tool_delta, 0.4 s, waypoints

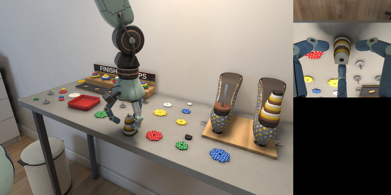R -50 294 484, 0 100 0, -51 0 86, 54, tips 0 -34 136, 31 18 136, -31 18 137. Base. Camera 1136, 1 40 92, 100 -2 0

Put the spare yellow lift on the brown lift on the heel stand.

R505539439500501505501t500499501i500500500m500499500 B500500500
